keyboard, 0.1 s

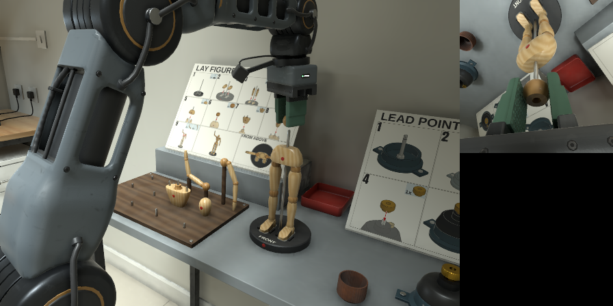R 124 128 637, 8 100 3, -38 0 92, 27. Base. Camera 387, 1 31 95, 100 -3 0

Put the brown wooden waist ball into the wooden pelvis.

> f3 x27
